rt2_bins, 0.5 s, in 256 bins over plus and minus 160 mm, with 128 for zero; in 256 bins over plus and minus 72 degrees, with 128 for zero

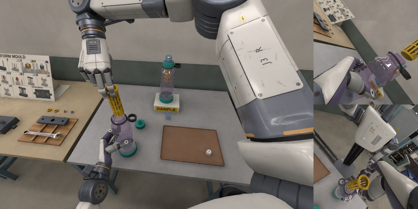R 484 -44 385, 0 0 -100, -97 25 0, 41, tips 15 18 124, 24 75 125, 6 74 125, -10 42 58, -22 41 52. L 486 -40 136, 34 -94 3, -94 -34 -1, 78, tips 16 3 126, 22 -89 127, 5 -89 126, -12 -90 122, -27 -89 109. Base. Head -25 44. Camera 124 -35 633, 65 -30 -69, -42 -91 0

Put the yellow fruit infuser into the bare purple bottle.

0 127 130 114 132 125 128 186 128 128 128 128 128 128 128 128 128 128 128 128 128 128 128 128 128 128 128 128 128 90 128 128 128 128 128 128 128 128 128 128 128 128 128 128 128 128 128 128 128 128
